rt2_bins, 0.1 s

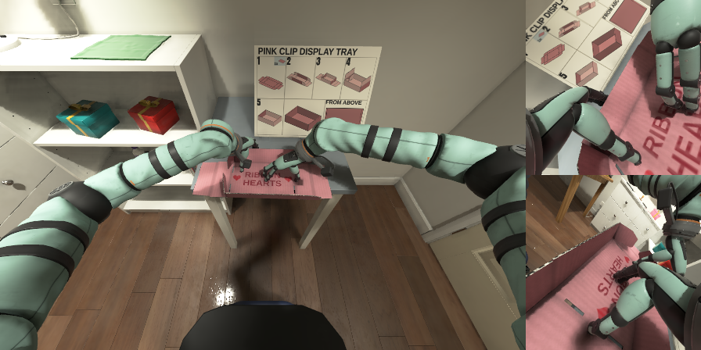R 530 -60 812, 1 2 -100, 5 100 2, 81, tips 13 -6 103, 18 89 104, 4 90 105. L 603 47 828, 8 -4 -100, -89 44 -9, 81, tips 12 10 103, 18 -88 104, 3 -89 105. Base. Head 0 39. Camera 198 0 1266, 61 0 -79, 0 -100 0

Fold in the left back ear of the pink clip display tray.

0 128 128 129 128 128 128 0 128 129 128 128 127 128 128 127 128 127 128 123 128 128 128 0 128 128 128 128 128 128 128 128 128 128 128 128 128 128
